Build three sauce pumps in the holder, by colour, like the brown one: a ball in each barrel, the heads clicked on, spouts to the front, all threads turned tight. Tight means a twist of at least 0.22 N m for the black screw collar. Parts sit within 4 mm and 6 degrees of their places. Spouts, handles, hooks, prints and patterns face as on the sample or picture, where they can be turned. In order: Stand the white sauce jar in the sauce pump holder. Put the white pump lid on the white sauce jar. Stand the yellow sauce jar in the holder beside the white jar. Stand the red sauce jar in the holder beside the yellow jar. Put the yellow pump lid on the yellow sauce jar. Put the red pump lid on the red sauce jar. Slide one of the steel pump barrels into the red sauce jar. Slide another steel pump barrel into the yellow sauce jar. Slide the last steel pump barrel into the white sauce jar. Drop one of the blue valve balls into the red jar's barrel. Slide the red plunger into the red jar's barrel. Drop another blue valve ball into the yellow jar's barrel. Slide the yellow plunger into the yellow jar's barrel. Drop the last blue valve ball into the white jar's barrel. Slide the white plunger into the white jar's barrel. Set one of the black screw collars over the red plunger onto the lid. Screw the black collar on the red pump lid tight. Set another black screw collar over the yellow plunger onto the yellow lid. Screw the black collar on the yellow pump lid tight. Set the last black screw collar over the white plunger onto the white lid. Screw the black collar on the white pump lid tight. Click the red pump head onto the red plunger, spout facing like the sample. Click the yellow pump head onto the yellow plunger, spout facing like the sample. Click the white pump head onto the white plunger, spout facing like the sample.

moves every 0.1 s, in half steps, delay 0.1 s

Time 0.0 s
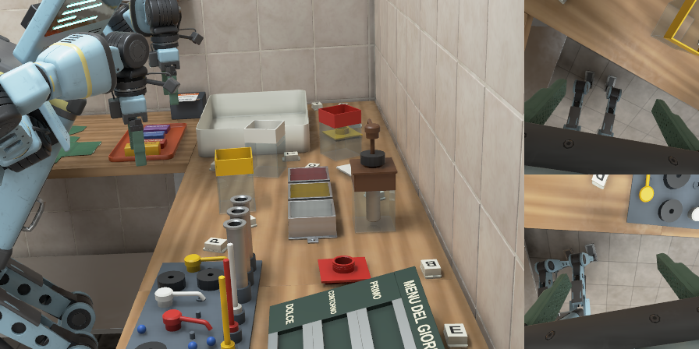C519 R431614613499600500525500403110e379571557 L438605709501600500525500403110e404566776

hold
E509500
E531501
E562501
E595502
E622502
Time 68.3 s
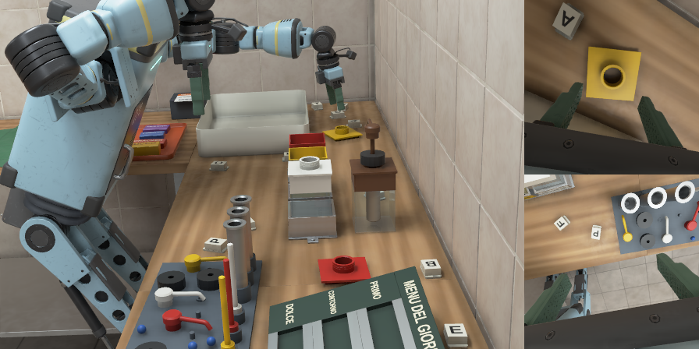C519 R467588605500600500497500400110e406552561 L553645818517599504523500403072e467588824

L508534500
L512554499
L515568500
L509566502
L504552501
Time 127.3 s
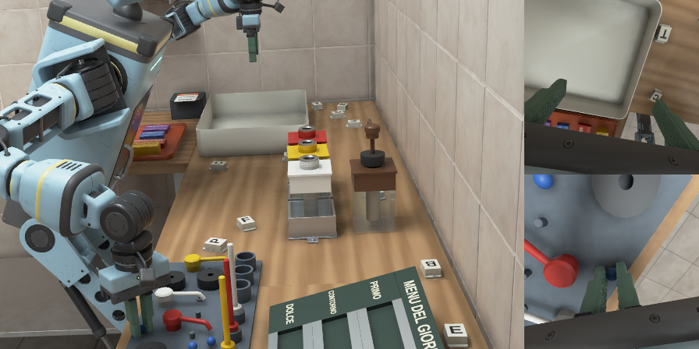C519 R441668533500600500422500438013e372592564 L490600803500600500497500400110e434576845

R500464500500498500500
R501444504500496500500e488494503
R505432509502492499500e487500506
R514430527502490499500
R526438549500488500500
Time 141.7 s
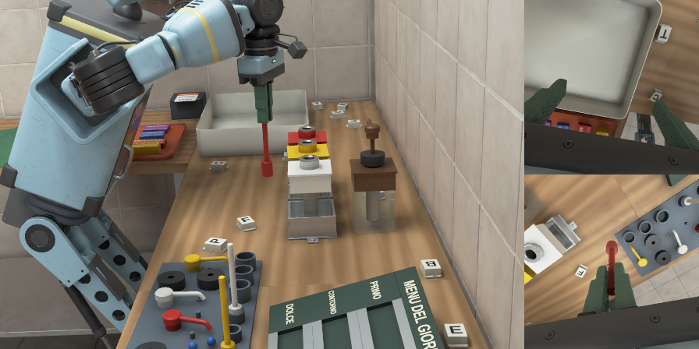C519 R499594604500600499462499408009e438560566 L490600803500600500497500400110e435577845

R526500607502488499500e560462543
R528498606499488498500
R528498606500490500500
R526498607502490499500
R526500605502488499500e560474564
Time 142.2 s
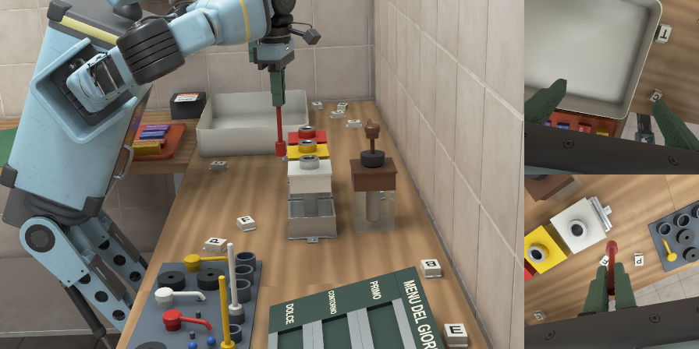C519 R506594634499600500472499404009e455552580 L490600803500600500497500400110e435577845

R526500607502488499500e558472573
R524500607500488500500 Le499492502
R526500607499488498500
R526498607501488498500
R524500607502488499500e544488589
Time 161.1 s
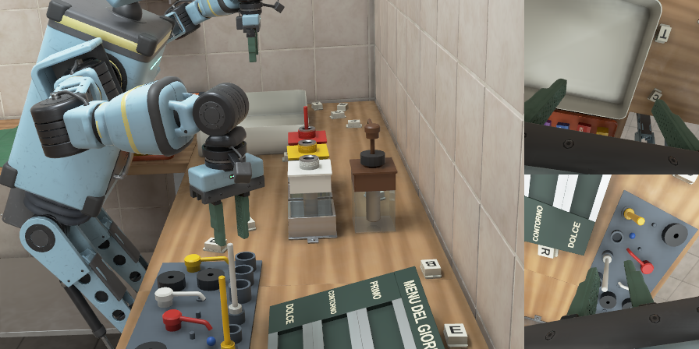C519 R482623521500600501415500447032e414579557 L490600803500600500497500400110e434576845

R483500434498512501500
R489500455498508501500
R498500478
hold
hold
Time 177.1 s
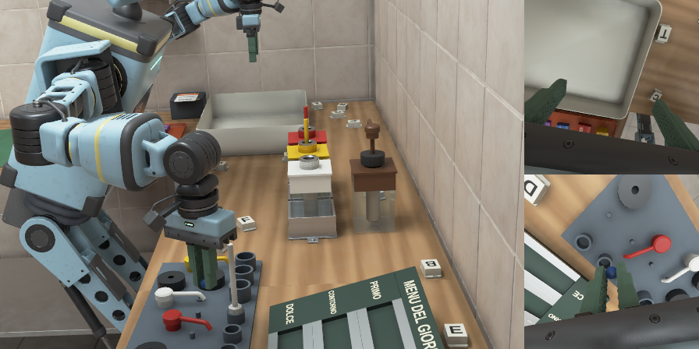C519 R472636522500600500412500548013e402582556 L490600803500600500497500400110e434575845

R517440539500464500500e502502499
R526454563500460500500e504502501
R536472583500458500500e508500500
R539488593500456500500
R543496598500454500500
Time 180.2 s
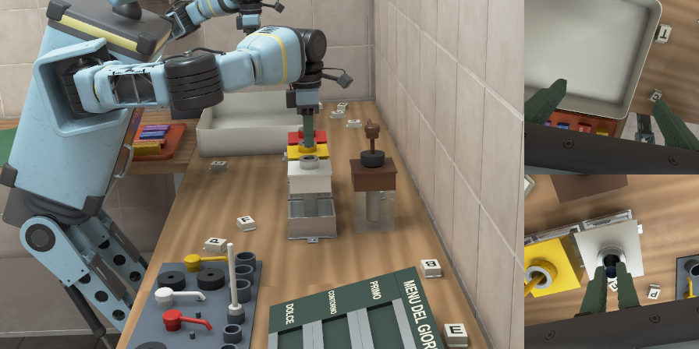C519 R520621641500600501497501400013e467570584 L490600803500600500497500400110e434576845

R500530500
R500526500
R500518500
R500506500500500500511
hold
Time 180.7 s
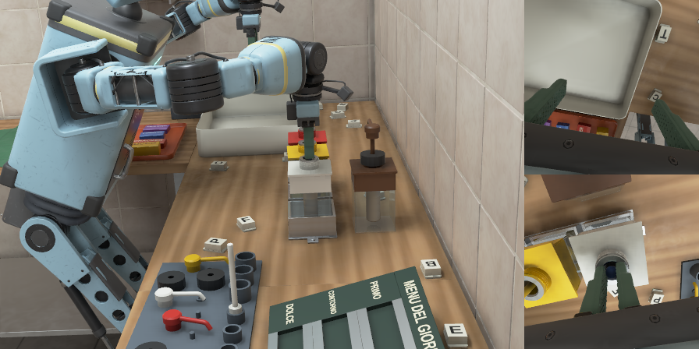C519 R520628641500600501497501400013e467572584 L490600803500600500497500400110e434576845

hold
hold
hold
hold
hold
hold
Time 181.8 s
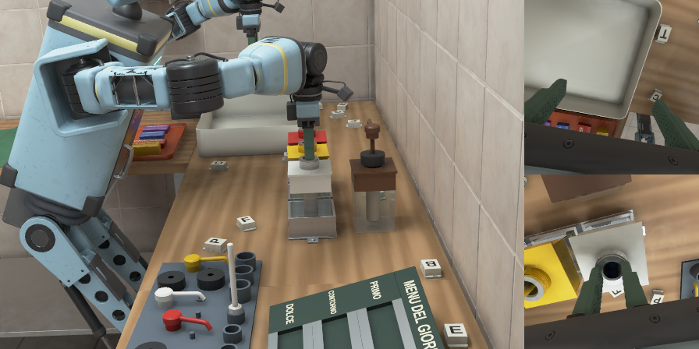C519 R520628641500600500497500400024e467571584 L490600803500600500497500400110e434576845

R484474457500512500500
R471488427500516500500
R463496409500518500500
R462500403500520500500
R461500401500522500500e424504447
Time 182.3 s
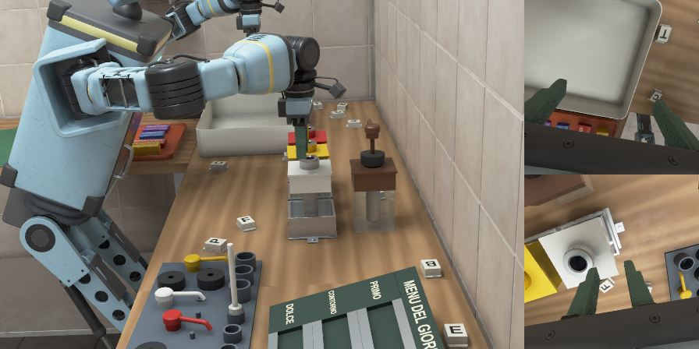C519 R513623624500600500483500401032e453572571 L490600802500600500497500400110e434576845

R462500403498522501500 Le499496502
R461502401499522502500
R461500399501522502500
R461502399500522500500
R461500401500522500500
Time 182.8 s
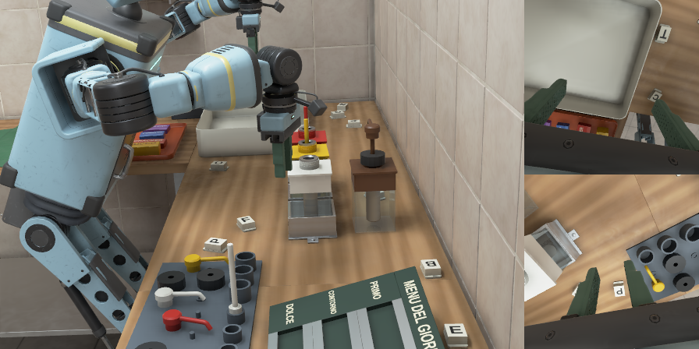C519 R503623597500600500463500407032e432575561 L490600803500600500497500400110e434576845

R462502403500522500500
R462502403498522501500
R461500401498522501500
R459500401501522502500
R459500401500522500500
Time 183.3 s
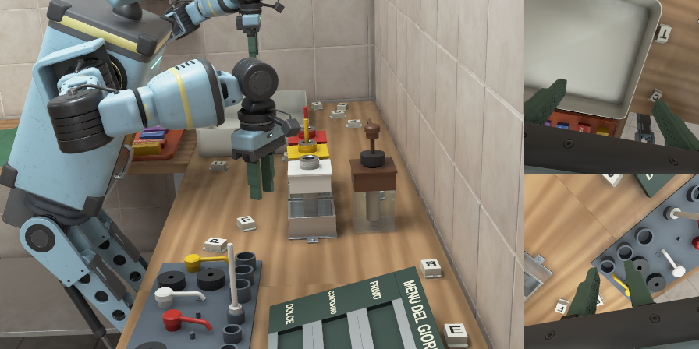C519 R493623569500600500444500417032e415579557 L490600803500600500497500400110e434576845

R462502403498520501500
R463502407498520501500
R467500414500520500500
R474500432500514500500
R484500457500508500500
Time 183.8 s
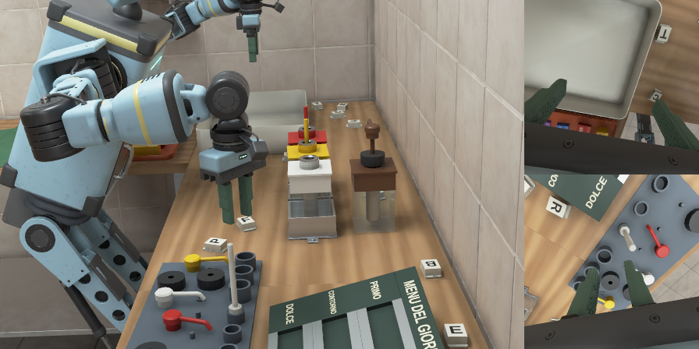C519 R483623544500600501429501429032e407580556 L490600803500600500497500400110e434576845

R492500479
R498500494498502501500
R500500500
hold
R500502500
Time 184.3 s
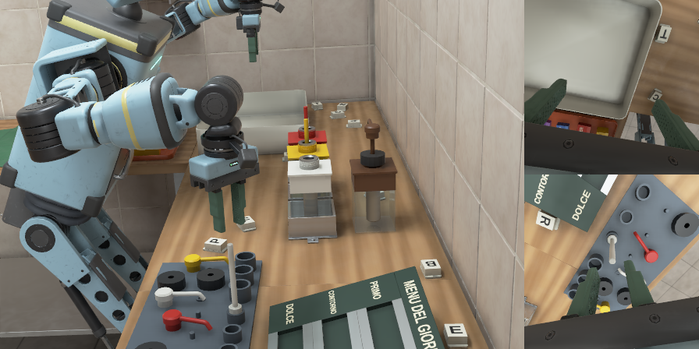C519 R482623540500600500427500431032e407581556 L490600803500600500497500400110e434576845

R500516500
R499532502
R496546501
R498554501
R500554500
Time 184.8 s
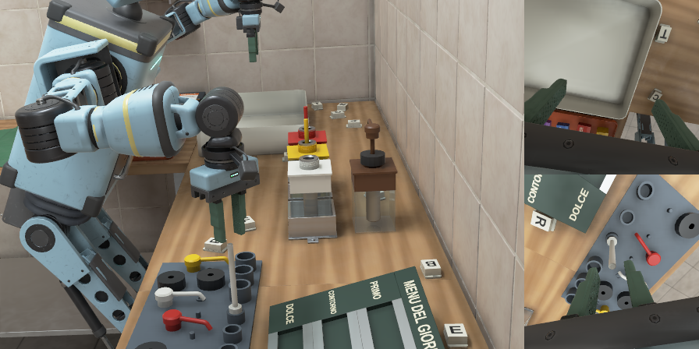C519 R481631540500600500427500431032e405581556 L490600803500600500497500400110e434576845

R500548500
R500534500
R500520500
R500510500
hold
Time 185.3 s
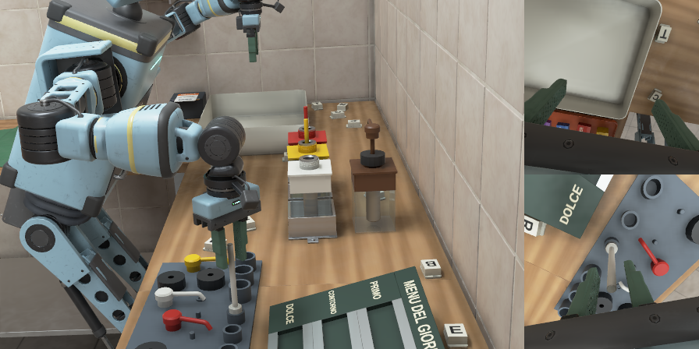C519 R481641540500600500427500431032e405582556 L490600803500600500497500400110e434576845

hold
hold
R500500500500500500468
hold
hold
hold
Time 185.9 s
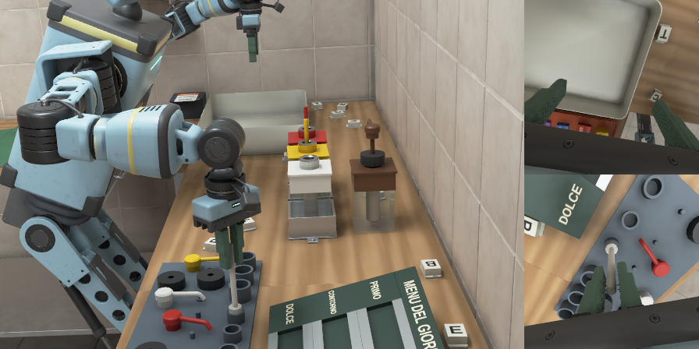C519 R481641540500600500427500431009e405582556 L490600803500600500497500400110e434576845

hold
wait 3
R500484500
R501466502
R501446504500498500500
R502434508500494500500
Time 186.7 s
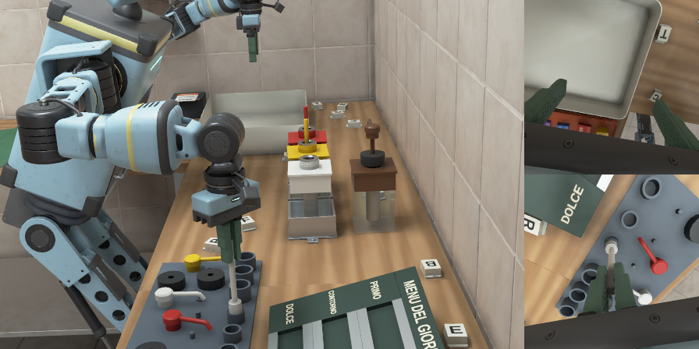C519 R481636540500600500427500431009e405581556 L490600803500600500497500400110e434576845

R511430524500488500500
R519436545500484500500
R528450569500482500500
R532464584501482502500
R537472591501482502500
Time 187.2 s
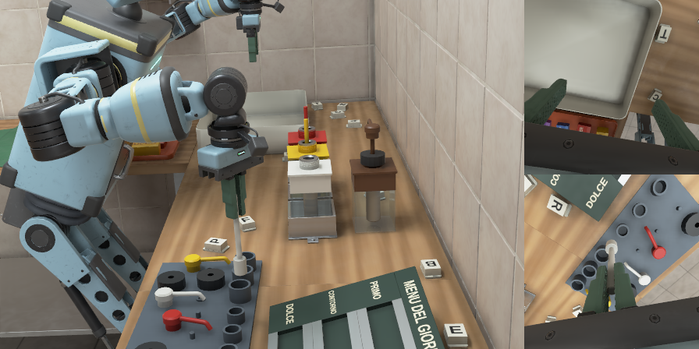C519 R486620552500600500437500422009e411580556 L490600803500600500497500400110e434576845

R537474593502480499500
R537474593502480499500
R537474591500480500500
R537474591500480500500e557482511
R537474593500480500500e560478514
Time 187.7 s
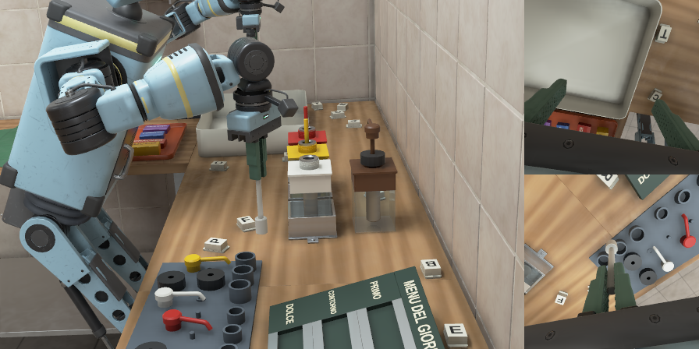C519 R496612578500600500453500412009e425577559 L490600803500600500497500400110e434575845

R537474591502482499500e562480520
R537474593502482499500e567480524
R537472593500480500500
R537474593500480500500
R535474592502480499500
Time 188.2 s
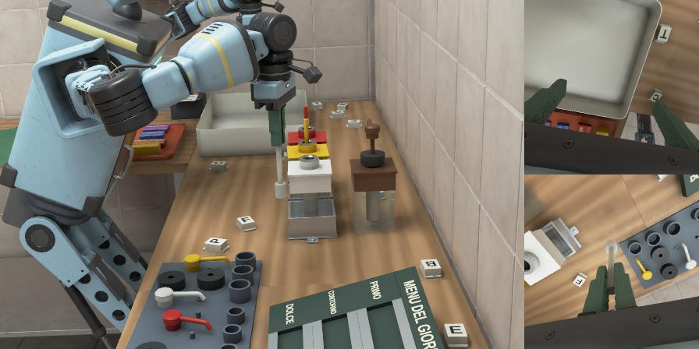C519 R506605604500600500470500405009e444571566 L490600802500600500497500400110e434576845

R534474590500480500500
R537474591500482500500
R537474593502482499500e565474554
R534474588501482498500e551458556 Le500500500
R531476579499482498500e544462554
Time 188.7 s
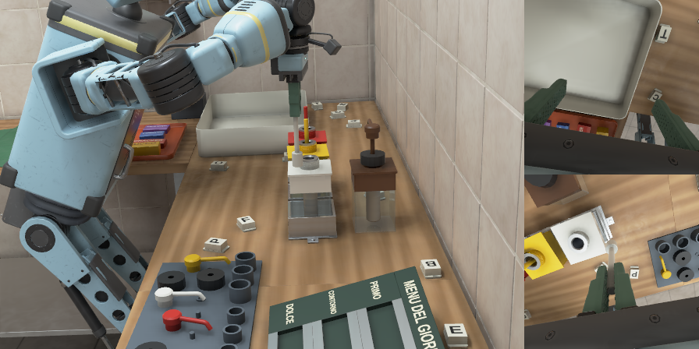C519 R515598629500600500488500401009e461564581 L490600803500600500497500400110e434576845

R523482560500486500500e533476543
R515490539500492500500
R507494519
hold
hold
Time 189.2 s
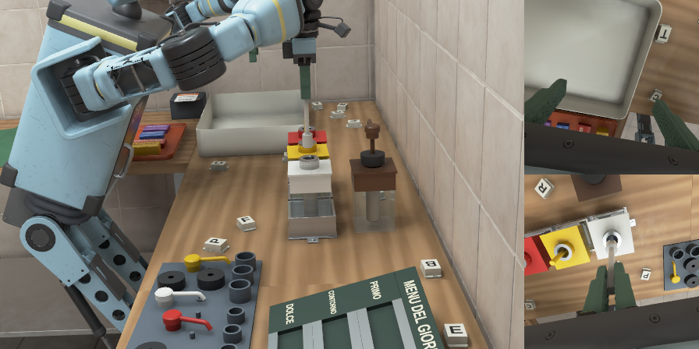C519 R520594642500600500497500400009e467560588 L490600803500600500497500400110e434575845

hold
R500516500
R499532498
R499534498
R499530498
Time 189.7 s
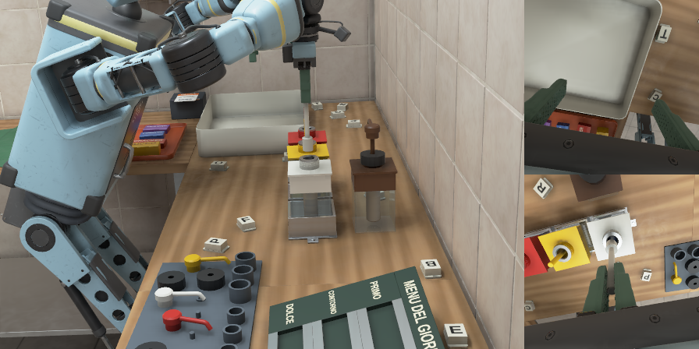C519 R519599641500600500497500400009e467562587 L490600803500600500497500400110e434575845

R500534500499500498500
R500544500
R500558500
R502570499500500500500
R502572499
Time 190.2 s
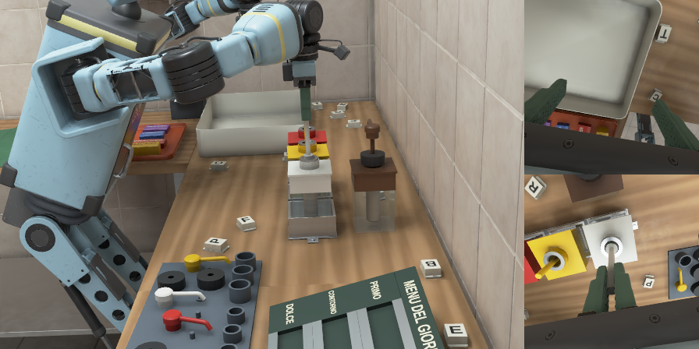C519 R519610641501600500497500400009e467568585 L490600803500600500497500400110e434575845

R502568499
R502552499
R502538499e499506498
R502530499e499504498
R502526499
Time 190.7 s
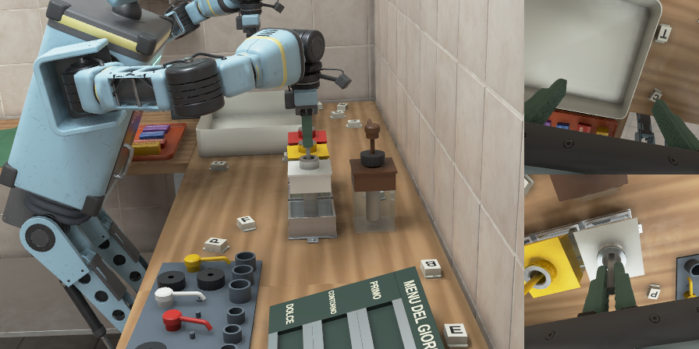C519 R519623641500600500497500400009e467572584 L490600803500600500497500400110e434576845

R501518498
hold
hold
R500508500
R500504500499500498519
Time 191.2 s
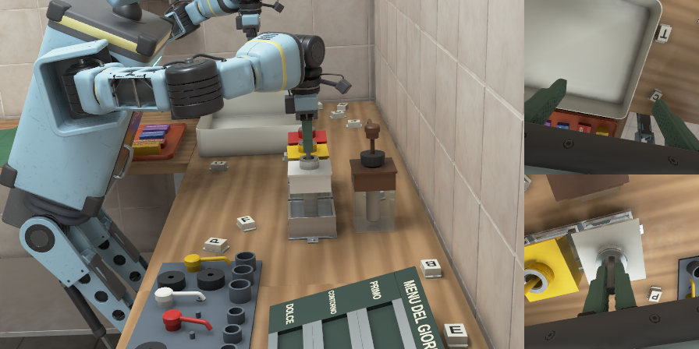C519 R519624641501600500497500400009e467573584 L490600803500600500497500400110e434576845

hold
R502504499500500500500
hold
R500496500
R500482500
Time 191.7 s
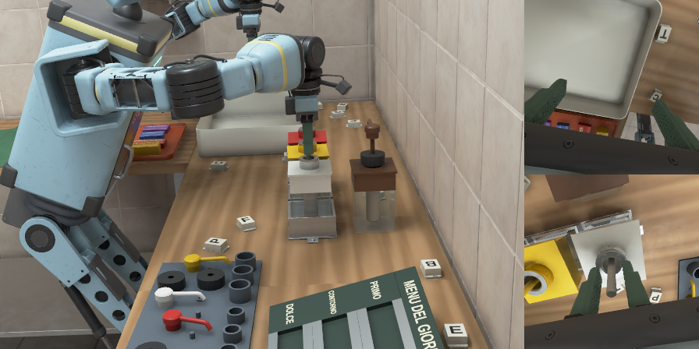C519 R519624641501600500497500400028e467573584 L490600803500600500497500400110e434576845

R500464500
R498440499500502500500
R493424491500504500540
R472448468500510500540
R452486443500514500537
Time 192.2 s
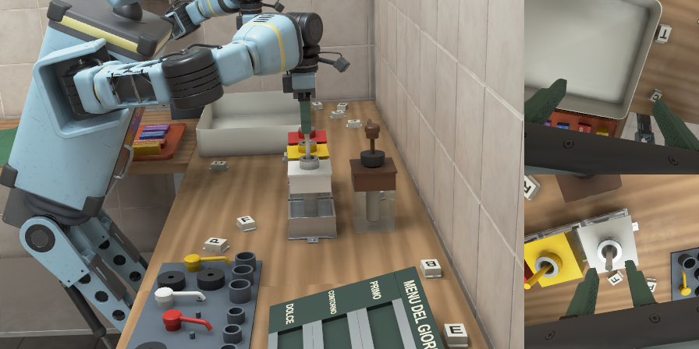C519 R517610638501600499493500400049e464568582 L490600803500600500497500400110e434576845

R444522429501516502500
R444542427501516502500
R442552429500516500500e426522446
R443552431500516500500
R442550429500516500500
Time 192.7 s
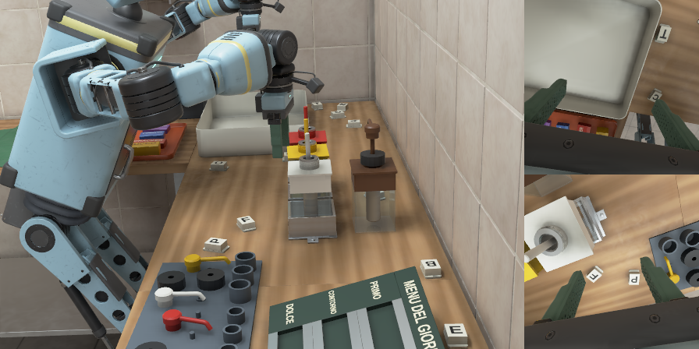C519 R502620619501600500478500402072e444574566 L490600803500600500497500400110e434576845

R442550427501516502500 L500500500
R442550427501516502500
R442552429500516500500
R442552429498516501500
R444550429499514502500
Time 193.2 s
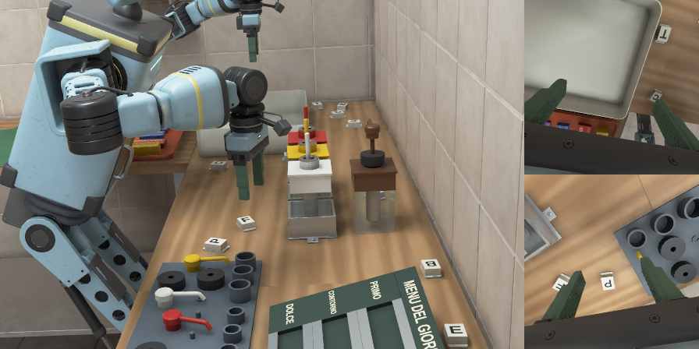C519 R486635599501600500463500407072e419580557 L490600803500600500497500400110e434576845

R444548429501516502500
R442548429500516500500
R443548433500514500500
R449544438500514500500
R463532452500510500500e453506503
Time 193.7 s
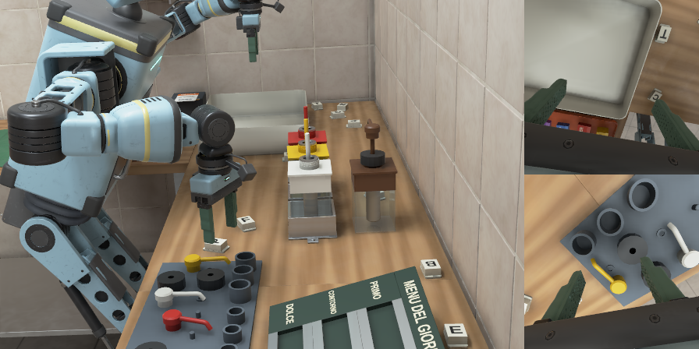C519 R471648580500600501450501413072e397582557 L490600803500600500497500400110e434576845

R477522469500506500500
R487512485498504501500
hold
hold
hold
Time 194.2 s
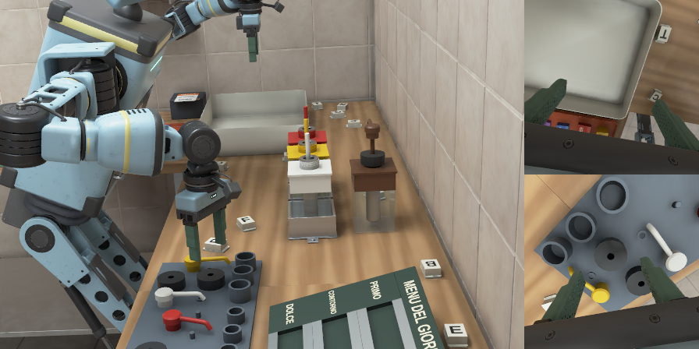C519 R467651576500600500447500415072e393582557 L490600803500600500497500400110e434576845

R501514502
R501530502
R500546500
R500556500
R501554502
